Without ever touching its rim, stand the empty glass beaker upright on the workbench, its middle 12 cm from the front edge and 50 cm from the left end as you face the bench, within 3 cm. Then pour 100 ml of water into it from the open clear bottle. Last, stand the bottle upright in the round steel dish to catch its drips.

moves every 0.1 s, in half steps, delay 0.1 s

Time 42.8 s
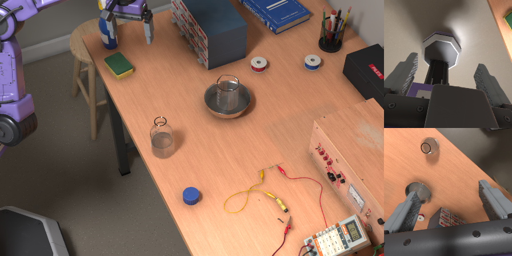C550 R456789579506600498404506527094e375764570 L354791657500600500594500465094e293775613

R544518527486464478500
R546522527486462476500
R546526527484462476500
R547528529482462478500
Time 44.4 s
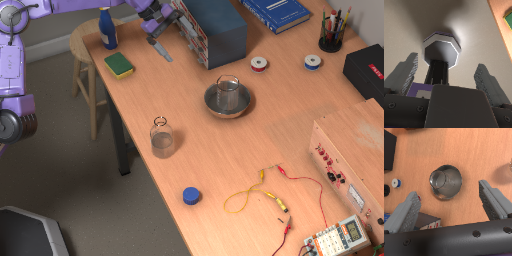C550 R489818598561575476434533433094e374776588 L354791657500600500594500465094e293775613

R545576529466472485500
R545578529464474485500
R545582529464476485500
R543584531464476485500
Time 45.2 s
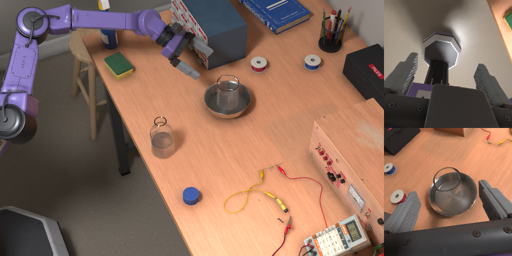C550 R504846609580551469461506408094e381798603 L354791657500600500594500465094e293775613

R510524508
R504510502
hold
hold
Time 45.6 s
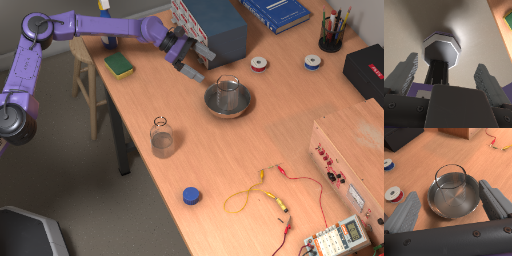C550 R507850610582547469464500407094e382806606 L354791657500600500594500465094e293775613

R500500500
hold
R500506500
R500514498
R504532496
R508548494
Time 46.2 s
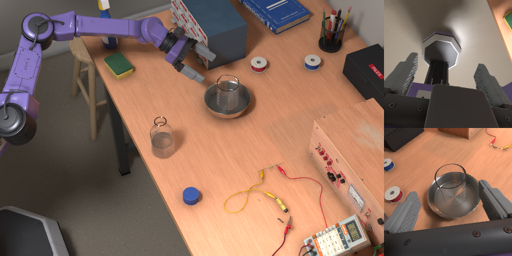C550 R507851610582547469464500407094e382807606 L354791657500600500594500465094e293775613

R518562490
R528568485
R540562481
R550552477
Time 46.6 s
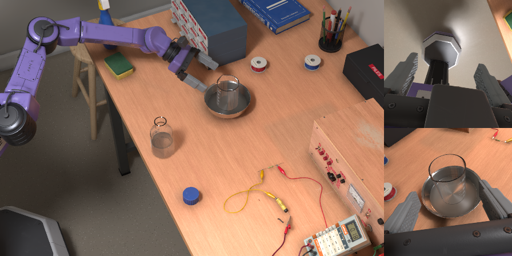C550 R509861608582547469464500407094e385812607 L354791657500600500594500465094e293775613

R556540477
R556530479
R550522481
R540514485
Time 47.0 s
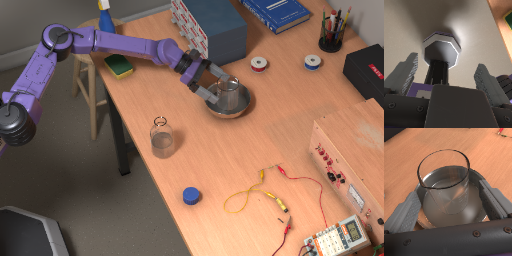C550 R519870604582547468464500407094e395818606 L354791657500600500594500465094e293775613

R528510489
R518506494
hold
hold
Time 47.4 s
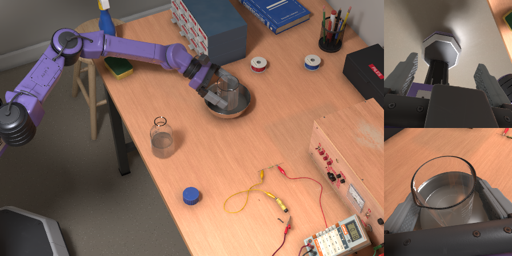C550 R525872602582547469464500407094e401820604 L354791657500600500594500465094e293775613

R500500500
R500500500500500500496
hold
R500500500500500500496
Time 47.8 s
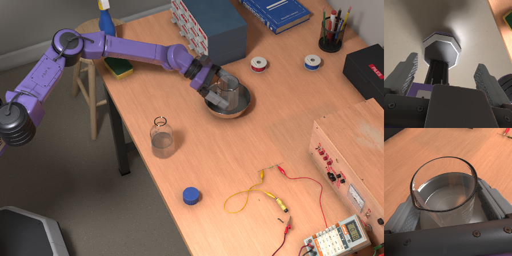C550 R525872602582547469464500407090e401820604 L354791657500600500594500465094e293775613

hold
R500498500500500500496
hold
R500498500500500500496
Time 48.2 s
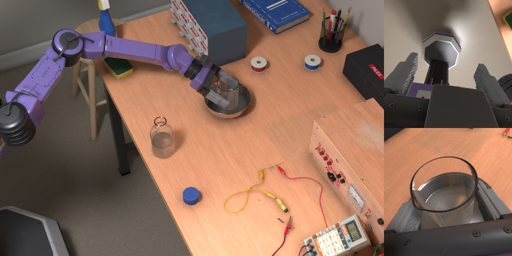C550 R525872602582547469464500407082e401820604 L354791657500600500594500465094e293775613

hold
R498500500500500500496
hold
R500500500500500500496
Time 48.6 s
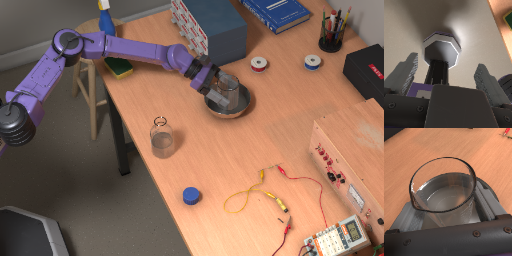C550 R525872602582547469464500407074e401820604 L354791657500600500594500465094e293775613

hold
R500500500500500500496
hold
hold
hold
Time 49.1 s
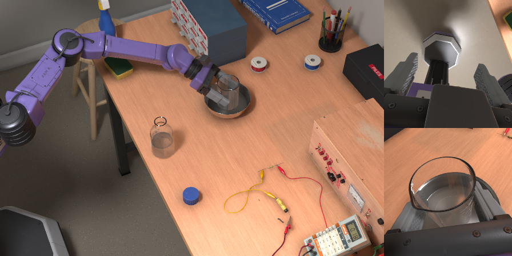C550 R525872602582547469464500407072e401820604 L354791657500600500594500465094e293775613

R500498500 L500498500
R500490500e496498502 L500490500e500492500
R500478500e496484502 L500478500e500478500
R500460500e498466502 L498460500e500460500
R498446498e498448500 L498446498e504456502
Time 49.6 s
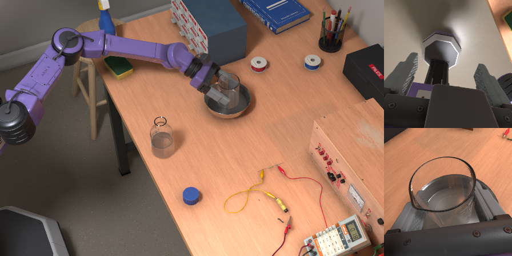C550 R525870602582547469464500407072e401819604 L354789657500600500594500465094e293773613

R498436498e498440500 L498436498e510460506
R498440498e498442500 L500440500e510460506
R500444500e500446500 L500444502e506456504
R500448502e500450500 L500450502e502450500
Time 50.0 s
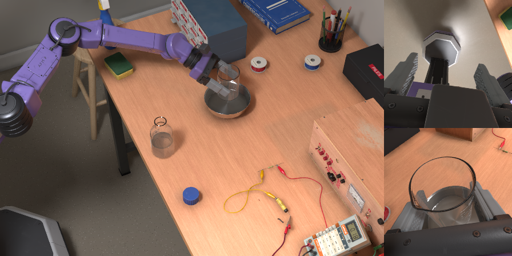C550 R525859602582547469464500407072e401810604 L353778657500600500594500465094e294766614

R500446502e500448500 L500448500e502450500
R500448500e500450500 L500450498e498448498
R500448498e500448500 L500448498e500450500
R500450498e500450500 L500450500e498448500
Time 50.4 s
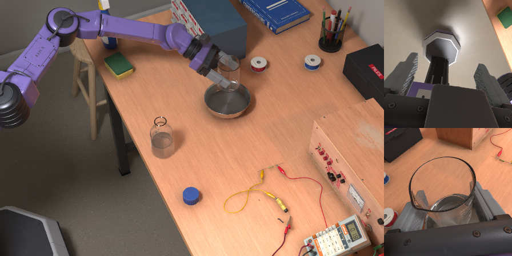C550 R525850602582547469464500407072e401800604 L354769657500600500594500465094e295757614

R500452500e500450500 L500452500e496446498
R498458500e500456502 L500460500e490438494
R498472500e500470502 L498472500e488450494
Re502488502
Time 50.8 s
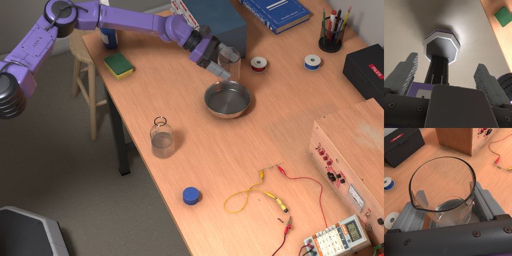C550 R525842602582547469464500407072e401792604 L354761657500600500594500465094e294747613

hold
hold
hold
hold
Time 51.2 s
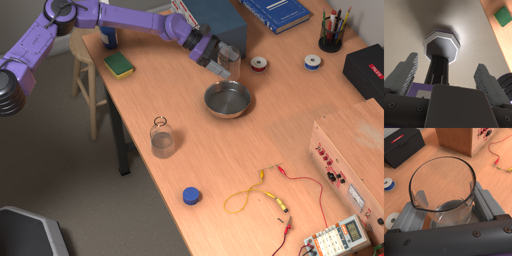C550 R525841602582547469464500407072e401790604 L354760657500600500594500465094e293743613

hold
Re502492498
Re508480494
Re516464488
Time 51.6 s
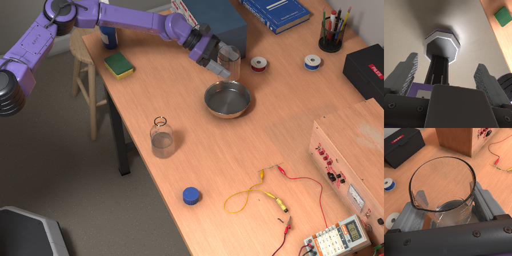C550 R525841602582547469464500407072e401790604 L354760657500600500594500465094e293743613

Re520458484
Re522456480
Re524458478
Re526458476
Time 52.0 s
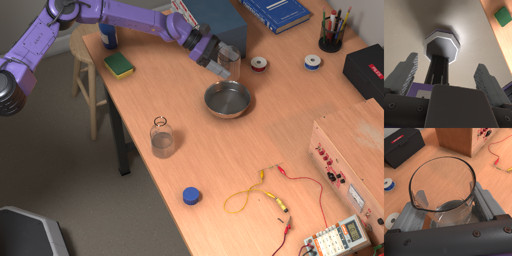C550 R525841602582547469464500407072e404783601 L354760657500600500594500465094e293743613

Re527458471
Re531460467
Re535460461
Re539462457
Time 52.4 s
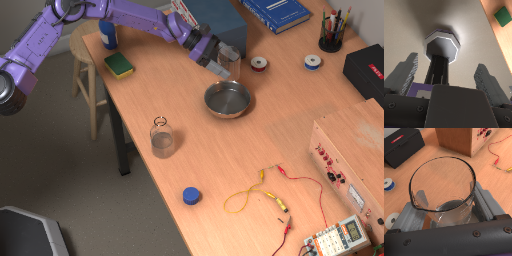C550 R525841602582548469464500407072e409776597 L354760657500600500594500465094e293743613

Re543466451
Re543470449
R492502498e527478465
R482506494e504484488
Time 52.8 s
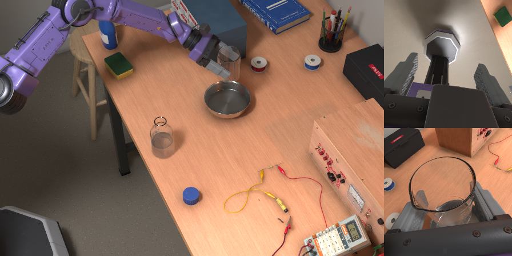C550 R525841602582548469464500407072e416770588 L354760657500600500594500465094e293744613

R462516489e478484508
R444522483e462482521
R422532477e447482531
R407540472498500500500e435486537
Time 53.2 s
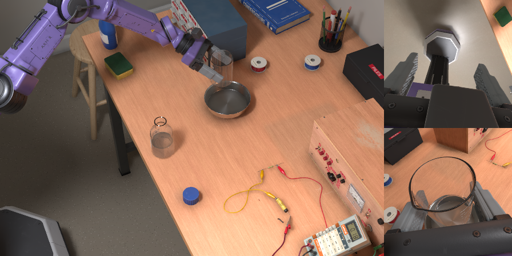C550 R518844600582548469465501406072e414766588 L354760657500600500594500465094e293743613

R399546468e429494541
R397548468e427500541
R397548468e427508539
R397550468e437508531
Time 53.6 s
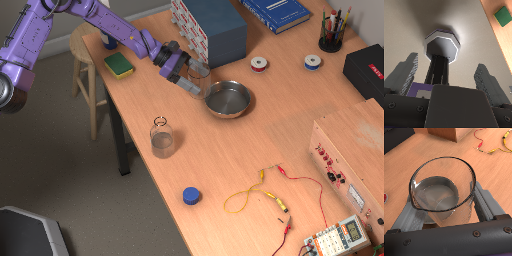C550 R500853595583547469465500406072e402765595 L354760657500600500594500465094e293743613

R401550468e440512527
R405552470e442518527
R420554473e450530527
R438558479e474532520
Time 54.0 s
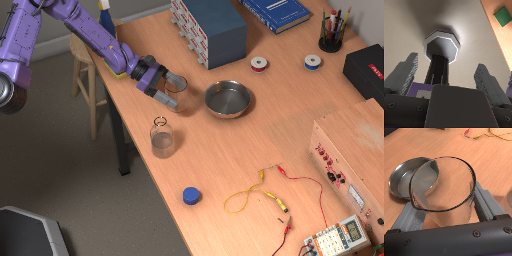C550 R483862590583547469465500406072e390767601 L354760657500600500594500465094e293743613

R460558489500500500500e504530512
R478554492e514532510
R490544496e516530508
R496534498
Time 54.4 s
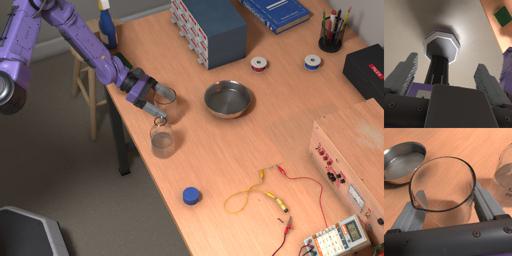C550 R476872587583547469465500406072e388772604 L354760657500600500594500465094e293743613

R498520500
R498510502
R500504500
hold
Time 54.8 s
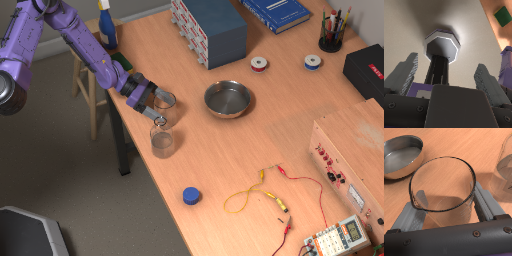C550 R475876587582547469465500406072e389776605 L353760657500600500594500465094e293743613

hold
hold
R500500500500500500522
hold
hold
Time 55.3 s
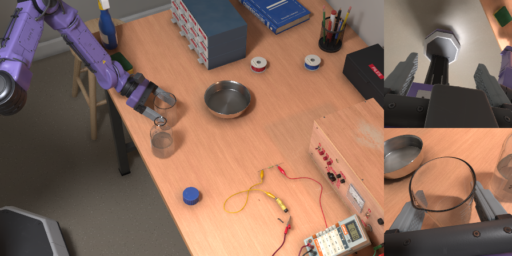C550 R476876587582547469465500406090e389776605 L354760657500600500594500465094e293743613

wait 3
R494496502
R486494504
R472488509
R460484513e488472492
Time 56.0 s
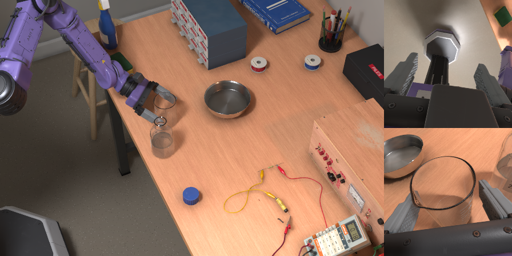C550 R475875588582547469465500406094e389776605 L354760657500600500594500465094e293743613

R444474519e486458486
R432468519e490444478
R424458509500500498500e482440474
R422454489498502496500e483438470
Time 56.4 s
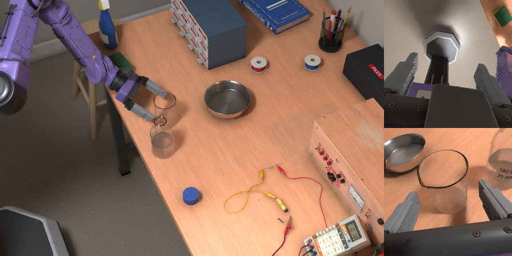C550 R466871591582547469465500406094e385769603 L354760657500600500594500465094e293743613

R427452461498502494500e485440468
R441452437498500494500e499442464
R464452415498500494500e499450466
R488452404496500492500e495462472
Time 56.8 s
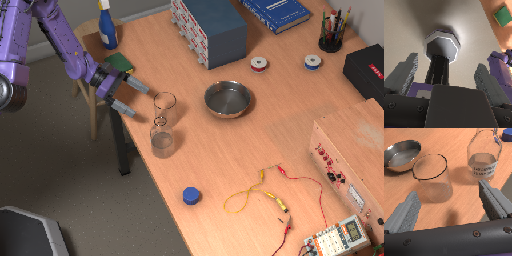C550 R453863586584545469465500406094e383758598 L353760657500600500594500465094e293744613

R512456404
R526462416496500494500
R529472435498502494500
R523480456
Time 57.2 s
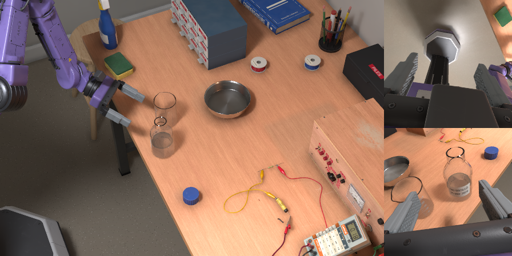C550 R453855569585541468465500406094e383752593 L353760657500600500594500465094e293744613

R514490476
hold
hold
hold
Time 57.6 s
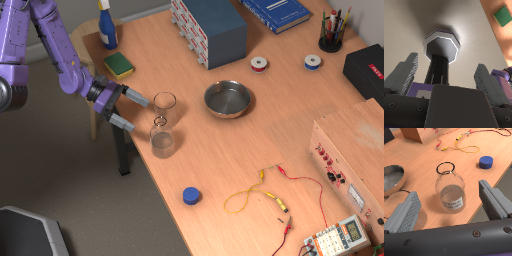C550 R456853563586539467464500407094e384752592 L354760657500600500594500465094e293744613

R500508500
R502520500
R506536498
R512550498
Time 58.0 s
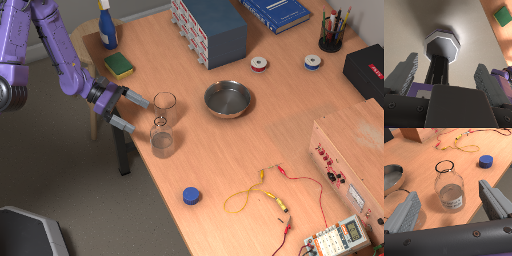C550 R456855563586539467464500407094e384753593 L353760657500600500594500465094e293744613

R522558492e541560531
R532560489e548564527
R544554483e554558517
R552544481e552550509
